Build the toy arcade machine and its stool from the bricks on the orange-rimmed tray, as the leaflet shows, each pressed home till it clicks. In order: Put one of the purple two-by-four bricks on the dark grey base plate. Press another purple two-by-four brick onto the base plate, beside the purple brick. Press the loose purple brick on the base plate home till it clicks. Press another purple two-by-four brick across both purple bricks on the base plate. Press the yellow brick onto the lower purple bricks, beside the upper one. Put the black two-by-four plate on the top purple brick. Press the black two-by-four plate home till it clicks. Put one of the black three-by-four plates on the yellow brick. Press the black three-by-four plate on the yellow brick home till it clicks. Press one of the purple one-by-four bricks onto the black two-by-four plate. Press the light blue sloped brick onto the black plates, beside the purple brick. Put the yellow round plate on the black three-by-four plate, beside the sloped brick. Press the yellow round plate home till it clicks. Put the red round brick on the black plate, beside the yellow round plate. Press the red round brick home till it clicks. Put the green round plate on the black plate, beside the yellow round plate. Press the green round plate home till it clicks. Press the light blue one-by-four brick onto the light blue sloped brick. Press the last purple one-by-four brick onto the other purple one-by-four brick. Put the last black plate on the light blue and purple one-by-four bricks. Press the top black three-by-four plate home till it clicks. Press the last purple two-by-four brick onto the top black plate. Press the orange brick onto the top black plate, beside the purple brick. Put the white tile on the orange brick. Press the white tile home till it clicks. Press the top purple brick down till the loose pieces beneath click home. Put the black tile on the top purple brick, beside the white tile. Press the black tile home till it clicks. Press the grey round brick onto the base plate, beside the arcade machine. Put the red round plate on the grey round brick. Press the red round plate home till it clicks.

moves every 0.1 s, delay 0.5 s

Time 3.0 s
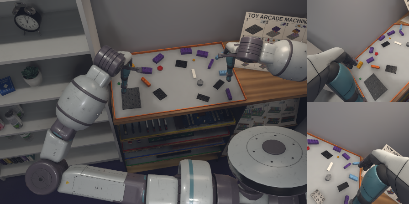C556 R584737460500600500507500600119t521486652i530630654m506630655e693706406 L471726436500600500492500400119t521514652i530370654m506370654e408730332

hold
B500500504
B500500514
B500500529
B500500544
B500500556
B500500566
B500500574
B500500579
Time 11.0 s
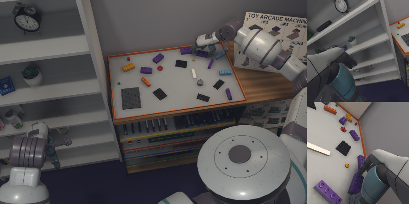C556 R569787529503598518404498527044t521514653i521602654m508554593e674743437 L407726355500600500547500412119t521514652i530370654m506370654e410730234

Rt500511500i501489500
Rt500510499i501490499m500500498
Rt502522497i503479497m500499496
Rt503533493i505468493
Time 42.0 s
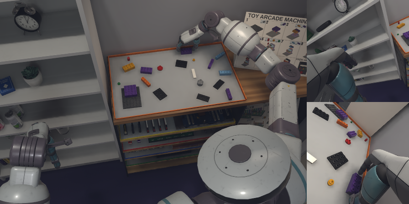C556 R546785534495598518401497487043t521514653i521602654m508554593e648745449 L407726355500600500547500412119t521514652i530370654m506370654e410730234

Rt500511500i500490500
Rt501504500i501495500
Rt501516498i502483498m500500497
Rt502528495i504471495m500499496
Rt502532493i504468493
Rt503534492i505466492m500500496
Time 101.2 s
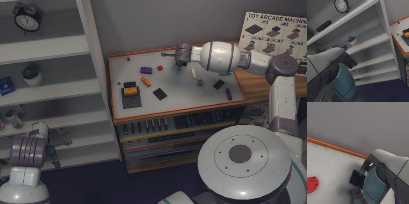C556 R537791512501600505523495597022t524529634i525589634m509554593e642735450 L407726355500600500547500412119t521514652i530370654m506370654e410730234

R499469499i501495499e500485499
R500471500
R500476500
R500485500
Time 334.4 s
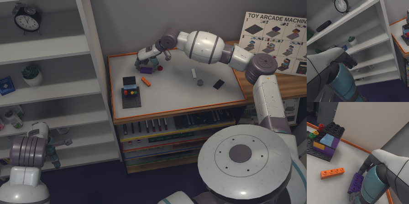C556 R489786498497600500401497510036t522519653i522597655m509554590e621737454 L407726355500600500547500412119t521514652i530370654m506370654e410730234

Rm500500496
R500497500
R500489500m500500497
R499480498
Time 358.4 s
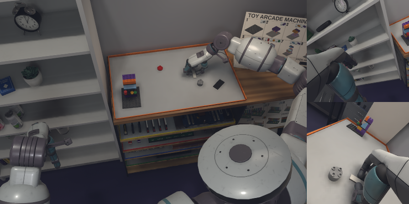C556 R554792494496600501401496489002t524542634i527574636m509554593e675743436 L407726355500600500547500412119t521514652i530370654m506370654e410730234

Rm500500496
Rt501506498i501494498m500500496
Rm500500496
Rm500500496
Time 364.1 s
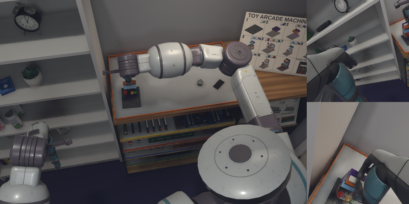C556 R469762459503600497496503600001t524542634i527572636m509555579e584714448 L407726355500600500547500412119t521514652i530370654m506370654e410730234

R500503501500499500500
R500503501500498500500
R501503501500497500500
hold
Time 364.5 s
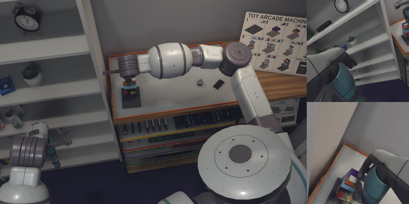C556 R470762460502600497497503600001t524542634i527572635m509555579e584714448 L407726355500600500547500412119t521514652i530370654m506370654e410730234

hold
hold
hold
R500502501
Rt500505497i500497498m500501499
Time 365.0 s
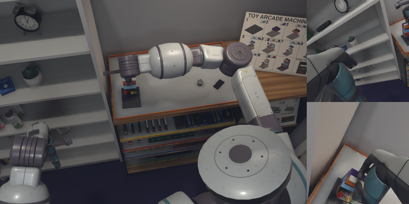C556 R470763460502600498494502600001t525542634i527572635m509555579e585714449 L408726355500600500547500412119t521514652i530370654m506370654e410730234

Rt500502499i500499499m500500499
Rt500499500i500501500m500499500
Rm500499501
Rt500498500i500501500
R500500500500499500500i500502500
R500500500t500496500i499504500
Ri499506500
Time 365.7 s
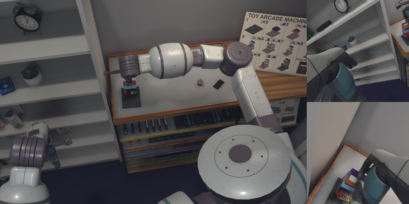C556 R470763460502600498494503600002t525541634i527572635m509555579e585714449 L407726355500600500547500412119t521514652i530370654m506370654e410730234

Ri499504500
hold
R500499500
R500494500i500500501e500494498
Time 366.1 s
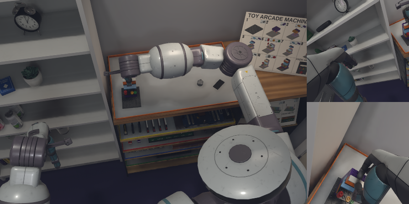C556 R470763460502600498493503600004t525540634i527573635m509555580e585714449 L407726355500600500547500412119t521514652i530370654m506370654e410730234

R501489498499500500500m500500502e500491498
R501489494496500500500t500501500m500499507
R502495490494500501500m500499509
R501498490494500501500m500500508
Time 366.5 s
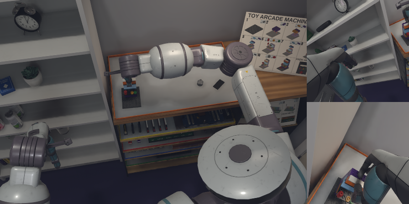C556 R470763460502600498493503600009t525537634i526578635m509555580e585714449 L407726355500600500547500412119t521514652i530370654m506370654e410730234

R501500492495500501500m500501506
R500501494m500501504
R500503496498501500500
R500505498
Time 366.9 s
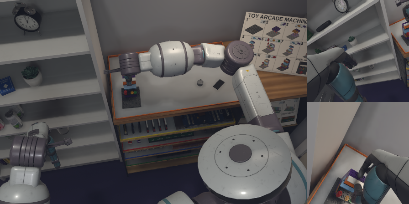C556 R470759458502600494493506600008t525537634i526578636m509554584e586713448 L408726355500600500547500412119t521514652i530370654m506370654e410730234

R500508500499500500500m500500501
R500509500
R500510500i500501500
R500512499
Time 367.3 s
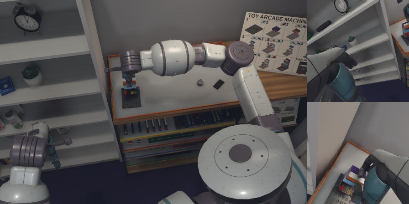C556 R470759455501599489493511599008t525538634i526578636m509554592e586714449 L408726355500600500547500412119t521514652i530370654m506370654e410730234

R500513499
R500512499i499502502
R500510499
R500504498i499503504
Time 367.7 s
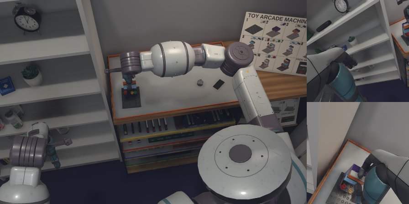C556 R470761455500599488494512599008t525538634i526577635m509554593e586715449 L408726355500600500547500412119t521514652i530370654m506370654e410730234

R500498498i499504505e500495499
R500497499
Ri499503503
hold
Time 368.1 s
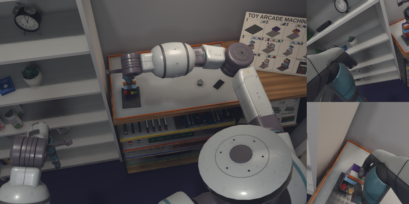C556 R470763455500599489494511599007t525538634i527576632m509554593e587716449 L408725355500600500547500412119t521514652i530370654m506370654e410730234

R500501500
hold
R500500500
R500498500i499502500
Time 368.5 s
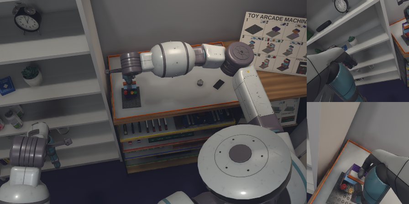C556 R470761454501599488494512599008t525538634i526579636m509554593e587714449 L407726355500600500547500412119t521514652i530370654m506370654e410730234

R500496500
R500494500i500500499
R500495500i500498499
hold
Ri500498499
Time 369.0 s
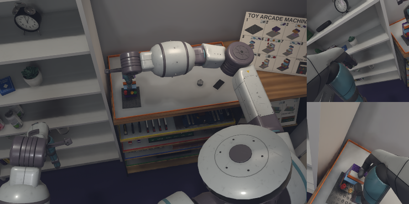C556 R470761454501599488494512599009t525538634i526580637m509554593e586714449 L407726355500600500547500412119t521514652i530370654m506370654e410730234

R500500499
R501500498
hold
R501502498
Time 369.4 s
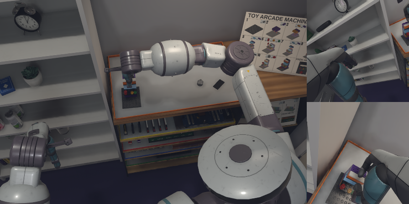C556 R470759454501599488494512599009t525538634i526579636m509554593e586714449 L407726355500600500547500412119t521514652i530370654m506370654e410730234

R501505499
R500508500
R500508500
R500508500
R500509499
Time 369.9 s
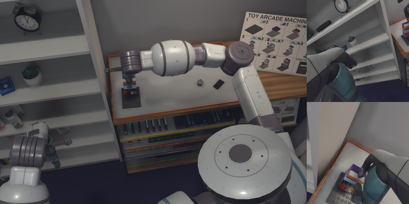C556 R471759454501599488494512599008t525538634i526578635m509554593e587714449 L407726355500600500547500412119t521514652i530370654m506370654e410730234

R500511499
R500514499
R500514499i499502503
hold
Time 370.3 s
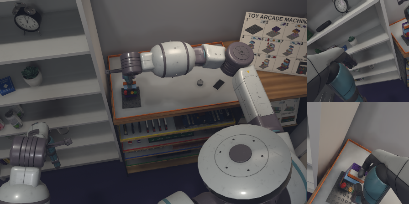C556 R471762454501599488494512599008t525538634i526578635m509554593e587715449 L407726355500600500547500412119t521514652i530370654m506370654e410730234

R499507500i498505506
R499498501i498507506e499495499
R499494501i498508506
R500496501i498508504
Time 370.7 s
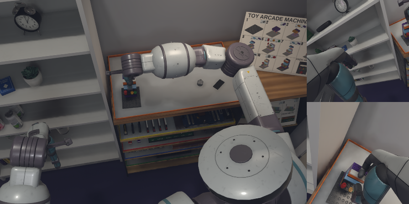C556 R471763454500599489494511599007t525538634i527575632m509554593e587716450 L408725355500600500547500412119t521514652i530370654m506370654e410730234

Ri499507503
hold
Ri500502500
Ri500500499
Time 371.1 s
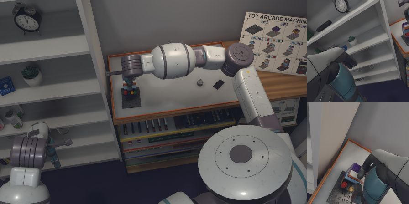C556 R471762453500599489493511599007t525538634i526576635m509554593e587715449 L407726355500600500547500412119t521514652i530370654m506370654e410730234

R500501500
R500499500i500499499
R500498500i500498499
R500496500
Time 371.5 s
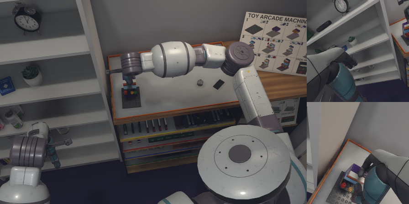C556 R471761454501599488494512599010t525538634i526582638m509554593e587715449 L408726355500600500547500412119t521514652i530370654m506370654e410730234

R499494502i500498499
R499491505i500498499
R498493511
R497497515
R497501515
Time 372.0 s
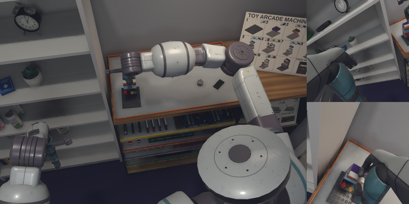C556 R471761454501599488494512599009t525538634i526580636m509554593e587714449 L407726355500600500547500412119t521514652i530370654m506370654e410730234

R498502511
R499501505501500500500
hold
hold
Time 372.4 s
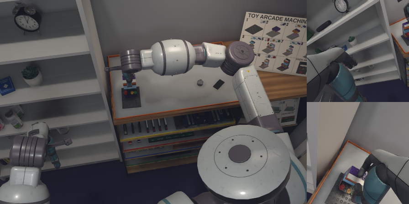C556 R470758457501599488494512599008t525538634i526579635m509554593e586714449 L407726355500600500547500412119t521514652i530370654m506370654e410730234

hold
R500500501
hold
R500500500t500498500i500502500
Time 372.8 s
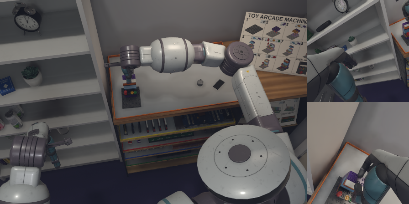C556 R470759460501599488494512599008t525538634i526578635m509554593e586714449 L407726355500600500547500412119t521514652i530370654m506370654e410730234

R500500498t499494500i499506500
R501500496t500491500i499509500
R501501495t500489500i499510500
R501501496t500492500i499508500
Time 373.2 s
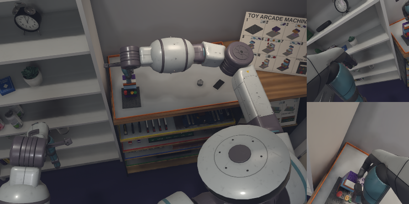C556 R470759460501599488494512599008t525538634i526578635m509554593e586714449 L407726355500600500547500412119t521514652i530370654m506370654e410730234

R500501496
R500500496
R500501495
R501501495e502496499
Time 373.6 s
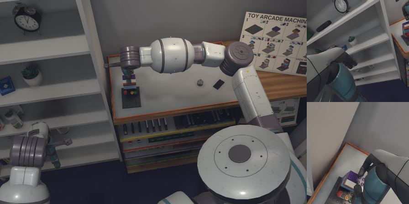C556 R470759459501599488494512599018t524531634i525585635m509554593e586714449 L407726355500600500547500412119t521514652i530370654m506370654e410730234

R501501495e501498500
R501500496e502499500
R500503497e501502501
R500504499e501501501
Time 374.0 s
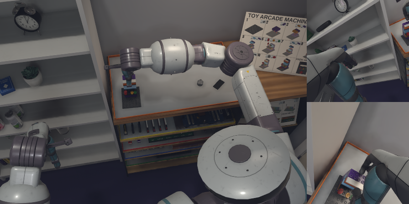C556 R470759458501599488494512599028t524525634i524592635m509554593e586714449 L407726355500600500547500412119t521514652i530370654m506370654e410730234

R500504500
hold
hold
hold
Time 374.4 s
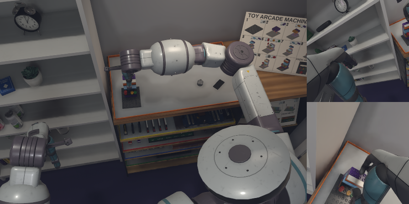C556 R470759456501599488493512599028t524525634i524592635m509554593e586714449 L408726355500600500547500412119t521514652i530370654m506370654e410730234

R500502500
R499504500
R499505500
R500505500
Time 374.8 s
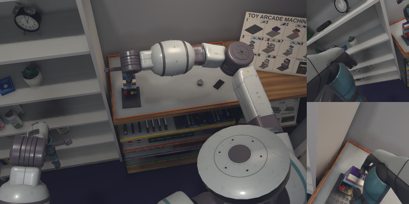C556 R470760456501599488494512599028t524525634i524592635m509554593e586714449 L407726355500600500547500412119t521514652i530370654m506370654e410730234

R500505500
R500505501
R500507501
R500509502499499500500
R500510502
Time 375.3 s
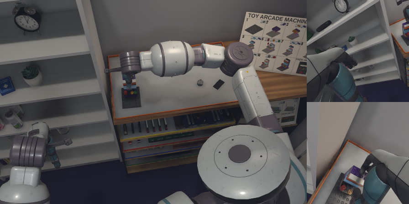C556 R470762456501599488494512599027t524525634i525591635m509554593e586715449 L407726355500600500547500412119t521514652i530370654m506370654e410730234

R500511502
R499511501i499503503
Ri499504503
Ri499505504
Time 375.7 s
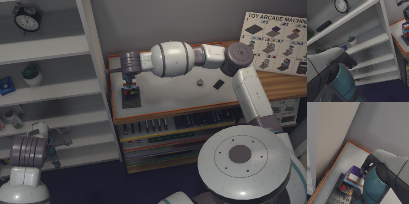C556 R470762456501599489493511599027t524525634i525590634m509554593e586716449 L408725355500600500547500412119t521514652i530370654m506370654e410730234

R499510500498500499500
Ri499504504
Ri499504505
hold
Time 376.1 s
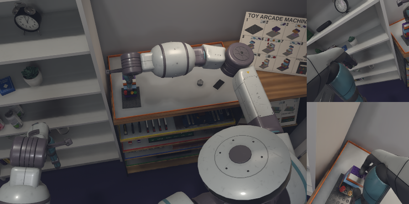C556 R470763457500599490493510599026t524525634i525589633m509554593e587716449 L408725355500600500547500412119t521514652i530370654m506370654e410730234

R500511500i499505505
R500513501i499505504
R500516501
R500518502i499506504
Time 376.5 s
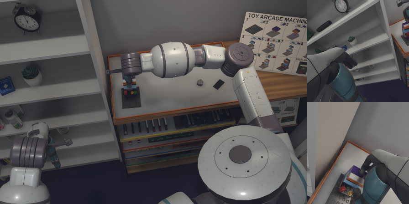C556 R470763457500600491493509599027t524525634i525591634m509554593e587716449 L408725355500600500547500412119t521514652i530370654m506370654e410730234

R499520502
R499521502
R499521501i498507506
Ri498508507
hold
Ri498509508
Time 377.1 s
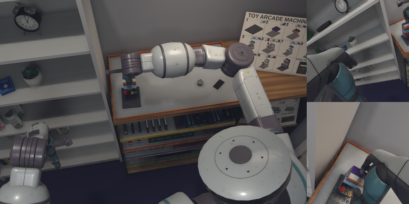C556 R470763457500600492493508599027t524525634i525590634m509554593e587716449 L408725354500600500547500412119t521514652i530370654m506370654e410730234

Ri498510508
hold
Ri498511508
hold
R500517500i498512509
